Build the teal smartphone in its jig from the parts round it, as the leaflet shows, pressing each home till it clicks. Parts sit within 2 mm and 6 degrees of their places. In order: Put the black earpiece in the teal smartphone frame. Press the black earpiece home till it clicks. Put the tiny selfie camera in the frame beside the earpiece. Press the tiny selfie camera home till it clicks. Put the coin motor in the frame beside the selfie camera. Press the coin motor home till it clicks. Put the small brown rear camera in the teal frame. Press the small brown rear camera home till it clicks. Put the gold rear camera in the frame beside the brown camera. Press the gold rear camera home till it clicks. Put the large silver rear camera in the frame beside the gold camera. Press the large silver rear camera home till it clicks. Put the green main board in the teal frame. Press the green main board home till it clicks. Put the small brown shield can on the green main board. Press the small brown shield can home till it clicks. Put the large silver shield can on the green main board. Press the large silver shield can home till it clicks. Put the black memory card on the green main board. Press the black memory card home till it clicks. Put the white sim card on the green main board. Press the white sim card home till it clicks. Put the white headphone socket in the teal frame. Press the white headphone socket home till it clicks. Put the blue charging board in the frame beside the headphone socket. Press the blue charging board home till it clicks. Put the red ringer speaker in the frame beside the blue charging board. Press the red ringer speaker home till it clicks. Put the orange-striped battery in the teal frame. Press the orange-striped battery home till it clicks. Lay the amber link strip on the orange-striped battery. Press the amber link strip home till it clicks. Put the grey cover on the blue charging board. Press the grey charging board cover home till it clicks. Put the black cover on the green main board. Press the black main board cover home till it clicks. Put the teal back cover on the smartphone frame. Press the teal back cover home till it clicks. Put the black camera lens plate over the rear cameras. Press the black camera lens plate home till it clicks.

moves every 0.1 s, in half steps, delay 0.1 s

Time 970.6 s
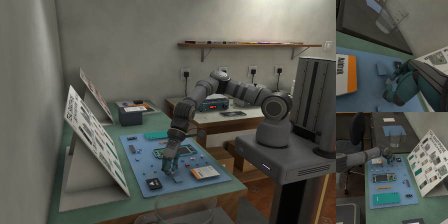C518 R504612428499600498448498415005t514526590i515550592m506536561e558551517

R489482551500528500500m500500497
R485486566501538499500t500503499
R483490576501544499500m500500498
R483494579501546499500m500500498
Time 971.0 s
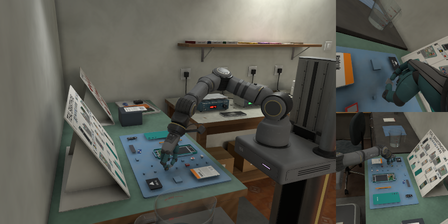C518 R503609435498600498437498422005t515526590i515550592m506537558e562547521

R483498582501546499500e537464523
R480500582501546499500
R480504582501546499500
R482506581501546499500
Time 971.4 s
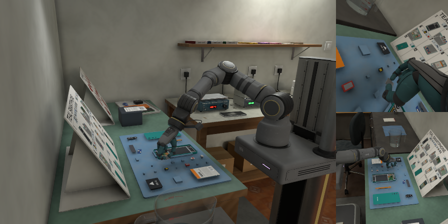C518 R500609448499600499420499440005t515526590i515550592m506537556e568540524

R483512576501544499500
R485516569501540499500
R487518555501532499500e508494506
R492516540501524499500
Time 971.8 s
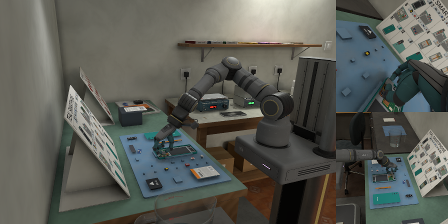C518 R497610460500600500408499462005t515526590i515550592m506537556e572536526

R494512523
hold
hold
hold
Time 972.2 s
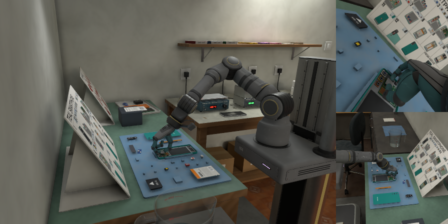C518 R496612465500600500404500472005t515526590i515550592m506537556e572536526

hold
R500502500
R500504500
R500508500
R500508500
hold
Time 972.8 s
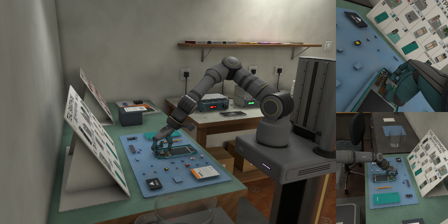C518 R496613465500600500404500472005t515526590i515550592m506537556e572536526

hold
hold
Rt500502499i500498499
Rt501500500i500499500
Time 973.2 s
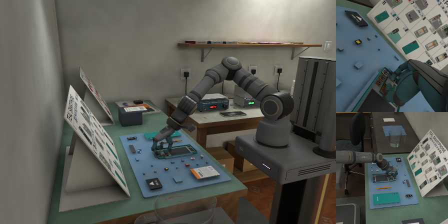C518 R496614465500600500404500472005t515525590i515550592m506537556e572536526

Rt500499500i500501500
Rt500498500i500502500
Rt499497500i500503500
Rt500499500
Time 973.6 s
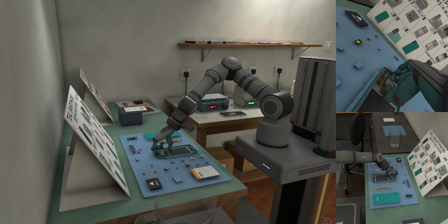C518 R496614465500600500404500472007t515524590i515551591m506537556e572536526

Ri500502500
Ri500502500
R500494500
R500484500
R504478504501498496500i500502500m500500501
R513480513504496487500i499501500m500500503
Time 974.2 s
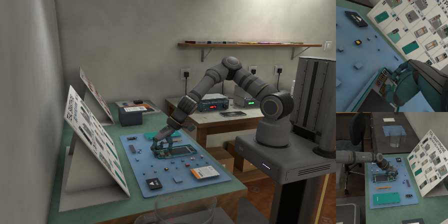C518 R496613465500600500404500472009t515524590i515553591m506537556e572536526

R520486517504494482500t499501500m500500505
R520492517506494480500m500500505
R516496513504494484500
hold
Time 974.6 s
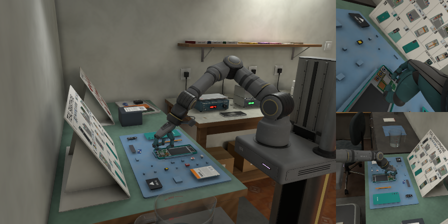C518 R499610468508600503405508470009t515524590i515554591m506536560e574535527

hold
hold
hold
R499500499499480501500t500502500i500498500m500500501
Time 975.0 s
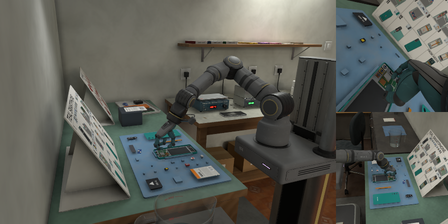C518 R500610469511599504406512468008t514524590i515554591m506536562e574536528

R499502496499460504500t500504500i500495500
R496504493496430507500e496570541
R492504492494410508500t500503500i500495500e489598545
R490504490492396508500i500495500e479622538
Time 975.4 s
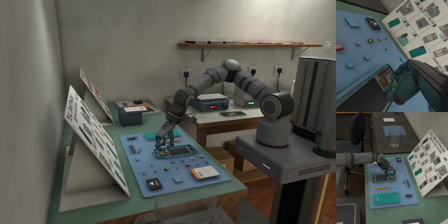C518 R500611468508600505416510447003t514528590i515550592m506536562e574540530

R489506492490390507500t500502500i500495500e470622518
R490506490489386506500t500502500i500495500e460616494
R492508492489386506500t500503500i500495500
R492508492487392504500t500504500i500497500
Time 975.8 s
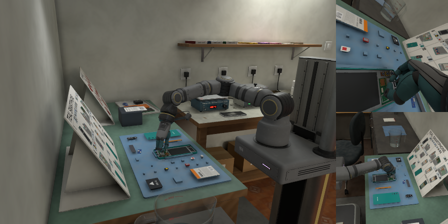C518 R498611466502600503461504408000t514530591i516545592m506536562e570558535

R492508492489402503500t500504500
R493504493490422501500t500504500
R496504493493444501500t500505500
R499508496497468500500t501502498i501497498m500500499
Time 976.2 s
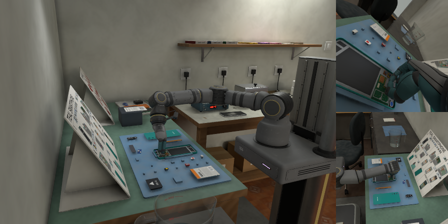C518 R497612465501600497512497401000t514533591i516543592m506536562e561568527

R499512499500484500500i501496498m500500498
R500512500t501501498m500500497
R500506500500496500500
R500504500500488500500m500500497
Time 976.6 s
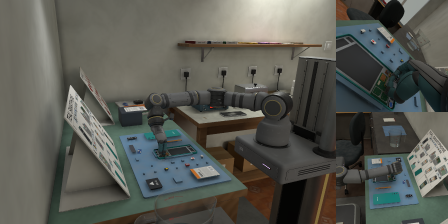C518 R496614465501600497522497402000t515533590i516542591m506536560e558569523

R500502500500480500500
R500502500500480500500
hold
R500498500
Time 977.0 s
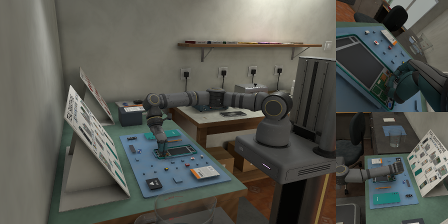C518 R496614464501600496531496405000t515533590i516542591m506536558e557569521

R497492500e499502496
R490484499e494502489
R484476496e489496483
R486480494
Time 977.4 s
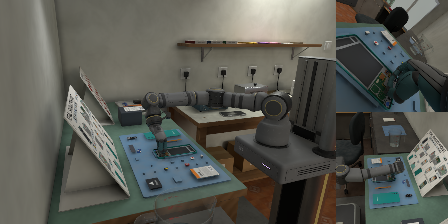C518 R496613464501600496532496405000t515533590i516542592m506536558e556570519

hold
hold
hold
hold
R501504518517500506500t500502499i500499499
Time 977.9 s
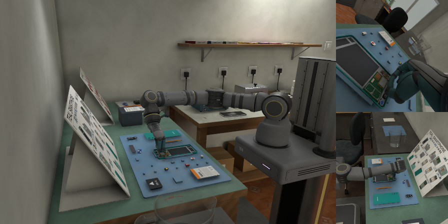C518 R494611464501600497532496405000t515533590i516542592m506536558e555569517

R504508533531500511500t500497500i499505500m500500502
R504508533531500511500t500493501i499510500m499500504
R504506521t500491501i499512500
R501504510t500493500i499509500
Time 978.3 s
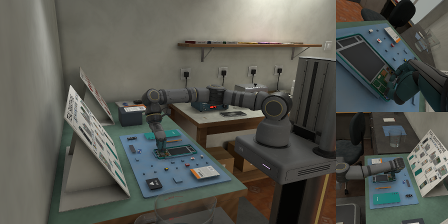C518 R495612468496599510532510406000t515529591i516548591m505536560e556566519

R500504503m500500501
Ri499501500
R499504499
R500510500
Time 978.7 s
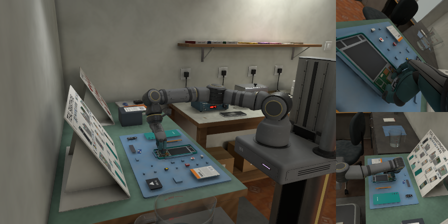C518 R495612469496599512532512406009t515524590i515555591m505536562e557565519

R500516500
R500520500
R500522500
R499524501
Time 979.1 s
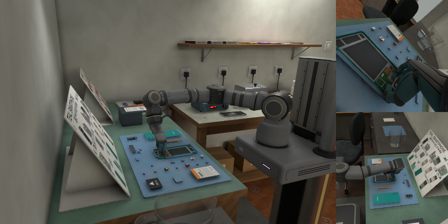C518 R495614469496599511532512406008t515524590i515554590m505536562e556566519

R500524503
R500524503i499503503
Ri499503504
hold
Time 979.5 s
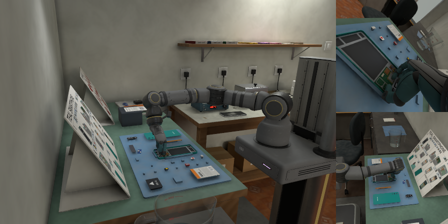C518 R495614468496599510532510406007t515524590i515552589m505536562e556566519

Ri499504505
Ri499505505
Ri499506506
hold
Ri498507507
R500510503
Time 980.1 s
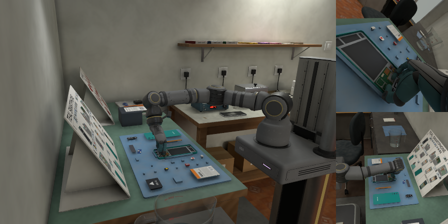C518 R495614468496599509532510406007t515524590i515552589m505536562e556567519

R499488501503500500500i498508507
R500472494500510500500i498509506
R503466480497528500500i498509505e509488517
R506464463494550500500
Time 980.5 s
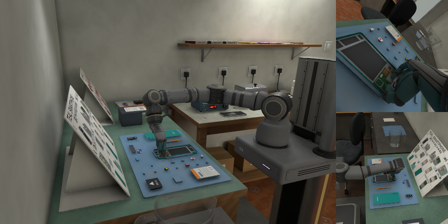C518 R495612468497599510529510405010t515524590i514558596m505536562e557566520

R507468450494574500500i501497497
R508476441492592500500i502494495
R510486434490600501500i501494496e537456540
R511494432489604503500e533442527
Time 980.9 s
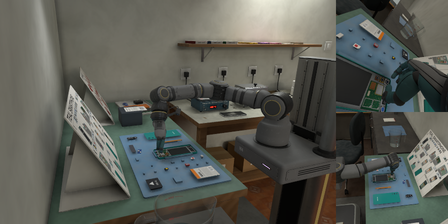C518 R496607460500600508490508401010t515524590i514557593m505536562e560562525

R513498431489604503500e527422507
R513500431490604504500e521394479
R514504429490604507500e513378445
R514508432493602507500e506380418
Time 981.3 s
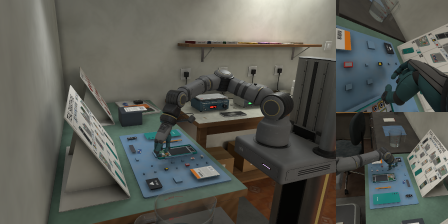C518 R498607449501600503437503423009t515524590i514555592m505536562e565550527

R514510435493594507500e497404404
R510510445493580507500e491436412
R504508459494562508500
R501506473496542507500
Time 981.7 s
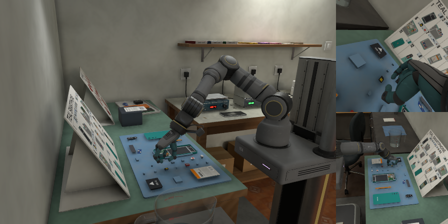C518 R500609439499600500407499462009t515524590i514555592m505536562e565534514

hold
R500500494499510501500
hold
hold
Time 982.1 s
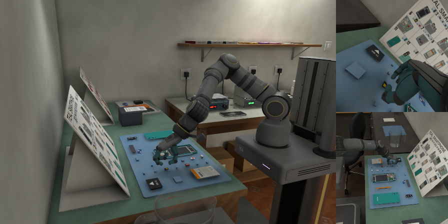C518 R500609437496600499403496476009t515524590i514555592m505536562e563532508

hold
R500508497
R501516496501502499500
R501522496
R501522496
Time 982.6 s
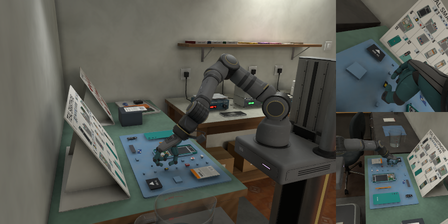C518 R500611436497600499403496476009t515524590i514555592m505536562e563532507

R500516497
R500512500
hold
hold
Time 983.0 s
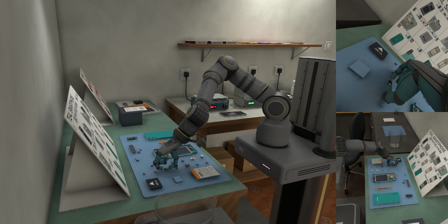C518 R500614436497600500403497477009t515524590i514555592m505536562e562534506

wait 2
Rt500503500i501494499
hold
Ri501495500
Rt500502500i501495500
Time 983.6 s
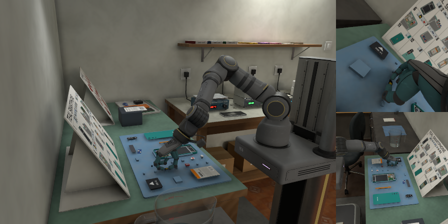C518 R500614436497600500403497477005t515526590i515551591m505536562e562534506

Rt500498500i500499500
Rt500500499i500498498m500500499
Rt500501499m500500498
R499498501499498501500t500503499i500497499m500500497
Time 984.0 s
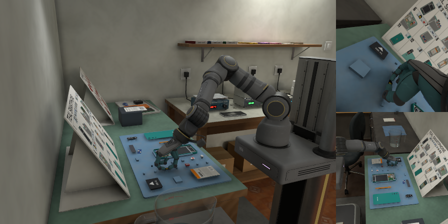C518 R500614436497600500403497477004t515525590i515549591m505536562e562534506

R499496501i500498500
R499494501m500500497
R500492500t500503499i500497499
R500486500
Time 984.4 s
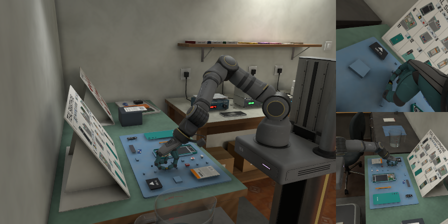C518 R500613436496600499403496476004t515526590i515548591m505536559e562534507

R500482508
R497478525
R496480550500500497500
R496484572e533488547
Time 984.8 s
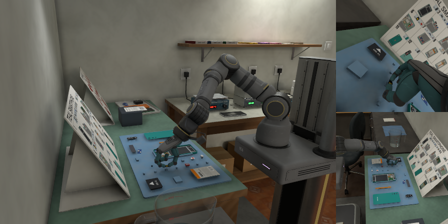C518 R500611437496600499403496476003t515526590i515548592m505536557e563532507

R494488588e538490555
R494494596500500497500e541492558
R493496600e543494554
R494502602501500496500e543496551
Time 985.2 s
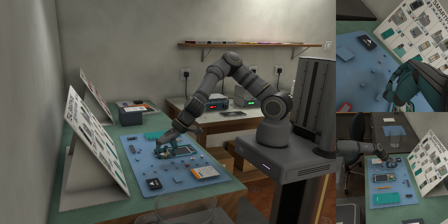C518 R499609449497600499403497476003t515526590i515548592m505536557e569530515

R494506596e538500547
R494514591e531506542
R496520575
R497522559500502497500
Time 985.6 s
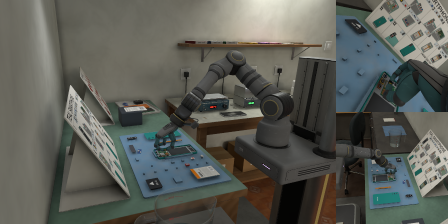C518 R498610465499600500403499476003t515526590i515548592m505536557e575530523

R499518538
hold
hold
hold
